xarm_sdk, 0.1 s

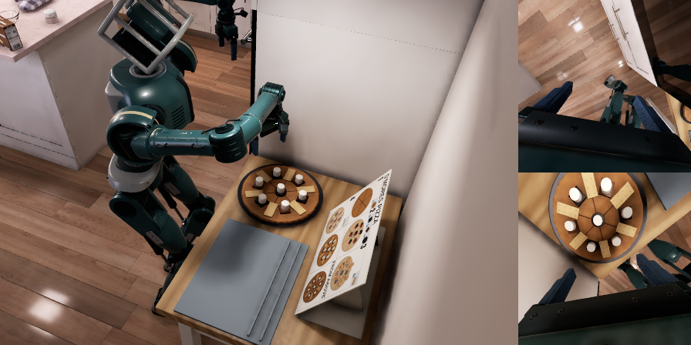R 427 -39 192, -1 0 -100, -74 -68 0, 110. L 221 444 264, 1 0 -100, 52 -85 0, 110. Base. Camera 459 -1181 1176, -4 71 -70, 100 8 3
right.set_servo_cartesian([426.6, -38.9, 191.7, 179.8, 0.5, -47.4])
right.set_gripper_position(849)
left.set_servo_cartesian([220.8, 443.6, 264.4, 179.9, -0.4, 31.6])
left.set_gripper_position(850)
base.move(0.0, 0.0, 0.0)

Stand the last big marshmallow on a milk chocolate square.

finish()
